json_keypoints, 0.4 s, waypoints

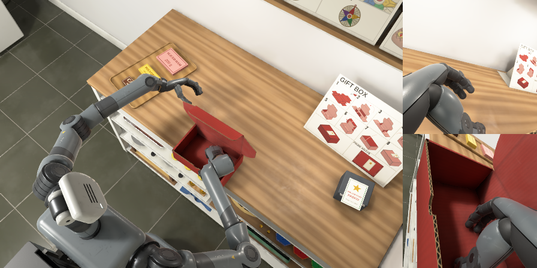R 564 -45 838, -2 2 -100, 67 75 0, 55, tips 17 10 123, 27 80 125, 6 82 124, -16 83 121. L 728 165 976, -2 -87 -50, -100 3 0, 55, tips 16 -11 123, 27 -82 125, 6 -82 124, -16 -82 121. Base. Camera 57 -406 2245, 37 30 -88, 58 -81 -3
{"right": {"points": [565.8, -47.3, 958.3, 538.7, -73.0, 838.2, 588.8, -16.8, 838.5], "thumb": [17.0, 9.6, 123.2], "index": [26.6, 80.5, 124.6], "middle": [5.6, 82.2, 123.7], "ring": [-15.8, 82.7, 121.0]}, "left": {"points": [731.2, 268.4, 1035.7, 691.0, 165.6, 975.6, 765.8, 163.5, 975.9], "thumb": [16.3, -11.2, 123.4], "index": [26.8, -82.4, 124.7], "middle": [5.6, -82.5, 124.3], "ring": [-15.8, -82.3, 120.9]}, "base": [0.0, 0.0, 0.000]}

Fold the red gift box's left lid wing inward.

{"right": {"points": [564.8, -49.7, 940.3, 536.5, -74.6, 820.7, 584.5, -20.2, 820.1], "thumb": [17.1, 11.9, 123.5], "index": [26.4, 81.0, 124.7], "middle": [5.6, 82.0, 124.4], "ring": [-15.7, 82.7, 121.0]}, "left": {"points": [706.1, 250.9, 1030.8, 666.5, 147.7, 970.7, 741.6, 146.3, 970.7], "thumb": [16.4, -11.0, 123.4], "index": [27.0, -81.8, 124.8], "middle": [5.6, -82.6, 124.6], "ring": [-15.5, -82.9, 120.9]}}
